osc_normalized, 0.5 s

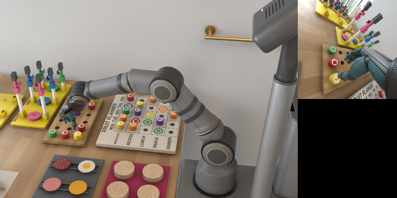R 607 -143 81, -1 0 -100, 72 -70 -1, 41, tips 12 12 105, 20 66 105, 5 66 105. Base. Camera 119 970 984, 14 -82 -56, -99 -16 -1

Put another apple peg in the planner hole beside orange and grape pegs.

[0.066, 0.028, -0.081, 0.000, 0.000, 0.000, -0.02, 0.000, 0.000, 0.000, 0.000, 0.000, 0.000, 0.000, 0.000, 0.000, 0.000, 0.000, 0.000]
